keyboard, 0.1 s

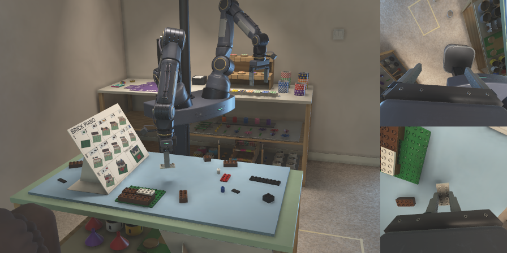R -114 618 1417, 0 100 0, -11 0 99, 25. L 363 402 1987, 0 100 0, -76 0 -65, 110. Base. Camera 719, -1 31 95, 100 3 0

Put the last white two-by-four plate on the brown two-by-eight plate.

R> a20 r2 s19 e4 x11
